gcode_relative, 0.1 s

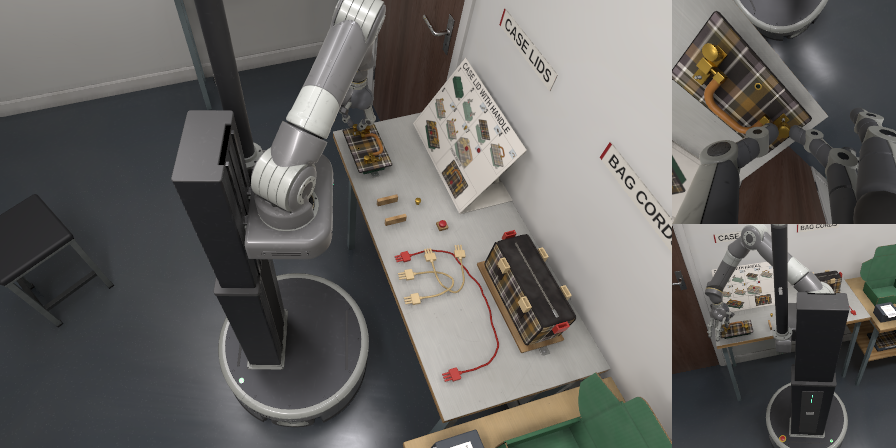R 235 537 912, 0 0 -100, -88 47 0, 13, tips 0 -20 176, 30 95 176, 0 17 178, -30 95 176. Base. Camera 189 -691 2164, -1 54 -84, 100 1 -1

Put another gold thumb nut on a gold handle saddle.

G91 G1 X-0.1 Y-0.5 Z-3.6 A0.0 B0.0 C0.0 S0.0
